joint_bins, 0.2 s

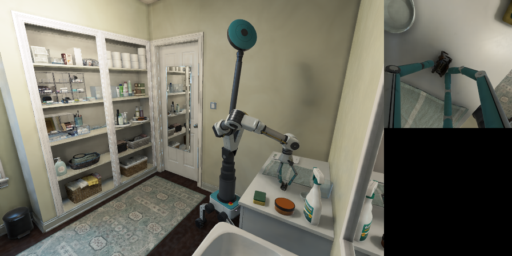R joints -51 147 42 90 -59 68 24, 569 -164 46, -4 -1 -100, -97 -24 4, 26, tips 0 -44 199, 6 3 199, -6 3 199. Torso joints 278. Base. Camera 1004 -1326 703, -73 63 -26, 65 76 0

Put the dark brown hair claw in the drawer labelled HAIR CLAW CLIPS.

126 128 128 127 129 128 126 37 128 128 128 128 128 128 128 128 128 128 128 128 128
